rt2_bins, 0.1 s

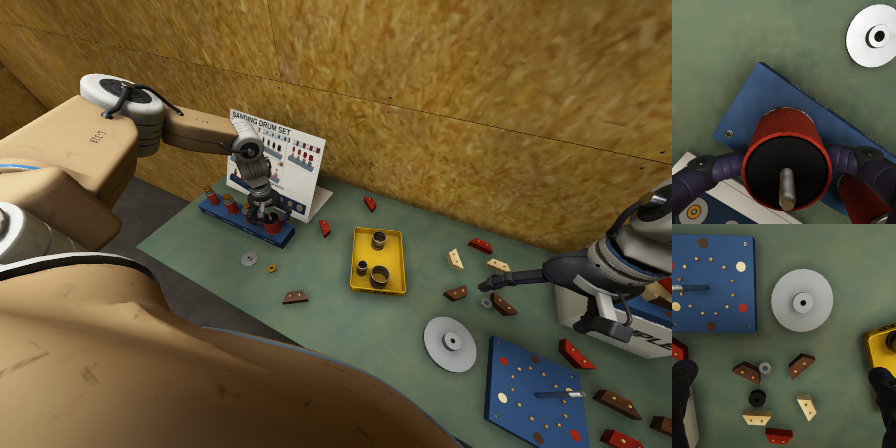R 356 -201 262, 0 0 -100, 0 100 0, 126, tips 0 -74 146, 0 74 147. L 397 443 68, 0 0 -100, -62 78 0, 48, tips 0 34 135, 0 -30 131. Base. Head 28 51. Camera 83 37 653, 55 29 -78, 47 -88 0

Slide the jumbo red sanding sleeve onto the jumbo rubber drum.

0 128 128 128 128 128 128 0 128 128 128 128 128 128 128 128 128 128 128 128 188 128 130 128 128 124 129 128 128 128 128 128
